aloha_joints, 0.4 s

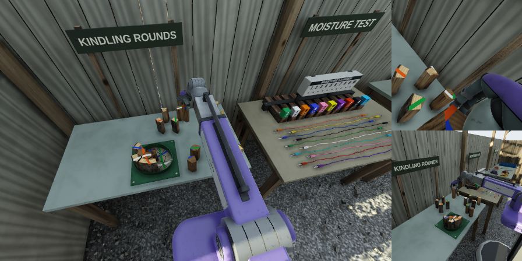R joints -2 97 95 9 -60 -15, 726 67 264, 0 -1 -100, 96 27 0, 34, tips 15 20 122, 23 70 123, 6 69 123, -8 28 64, -17 31 57. Torso joints 699. Base. Head -12 50. Camera 32 155 874, 63 -14 -77, -21 -98 0
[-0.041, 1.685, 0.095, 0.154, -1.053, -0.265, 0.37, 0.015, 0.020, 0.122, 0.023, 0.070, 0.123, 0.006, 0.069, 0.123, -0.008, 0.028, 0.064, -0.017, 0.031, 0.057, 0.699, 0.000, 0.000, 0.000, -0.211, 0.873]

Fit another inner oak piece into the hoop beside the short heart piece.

[-0.205, 1.692, 0.068, 0.101, -1.055, -0.173, 0.21, 0.019, 0.057, 0.107, 0.021, 0.049, 0.118, 0.005, 0.051, 0.115, -0.009, 0.029, 0.063, -0.016, 0.031, 0.057, 0.699, 0.000, 0.000, 0.000, -0.211, 0.873]
